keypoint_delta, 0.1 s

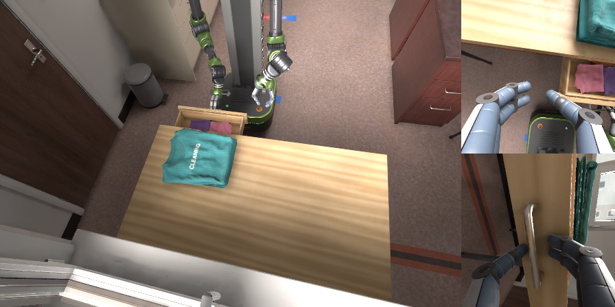R -253 1316 957, -20 27 -94, -6 -96 -27, 30, tips 0 -24 146, 12 23 147, -12 23 147. L 40 1101 828, -8 94 -33, -98 -2 18, 24, tips 0 21 145, 12 -20 146, -12 -20 146. Base. Camera 2022, -10 89 44, 99 11 0

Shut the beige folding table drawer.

R496498476501508503500495499t500501500i500506501m500508501 L500500499t500500500i500500500m500500500 B500500500
